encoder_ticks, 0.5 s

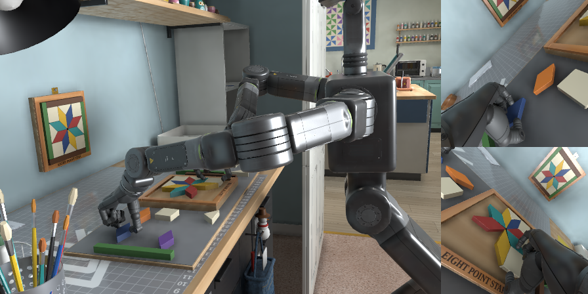R joints 104 11 -109 111 57 -82 105, 435 22 918, 1 -8 -100, 100 0 1, 35, tips 15 12 111, 16 79 113, 6 45 62, -10 43 56, -21 41 51. L joints 93 65 -104 88 84 -40 11, 558 377 889, 0 0 -100, -97 26 0, 18, tips 17 -23 107, 17 -68 108, 6 -44 65, -9 -40 58, -21 -40 53. Torso joints 280. Base. Camera 56 1191 1302, 28 -93 -22, -96 -28 -4
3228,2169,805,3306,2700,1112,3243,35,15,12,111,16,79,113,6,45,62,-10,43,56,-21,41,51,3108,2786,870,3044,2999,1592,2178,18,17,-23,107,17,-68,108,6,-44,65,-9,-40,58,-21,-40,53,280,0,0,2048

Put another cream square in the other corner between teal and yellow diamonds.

3275,2369,781,3413,2687,1289,3010,37,15,12,112,16,83,113,6,44,68,-10,42,58,-20,39,54,3159,2799,907,3133,2919,1490,2329,3,18,-32,103,19,-57,104,6,-45,63,-10,-41,57,-22,-42,51,279,0,0,2048
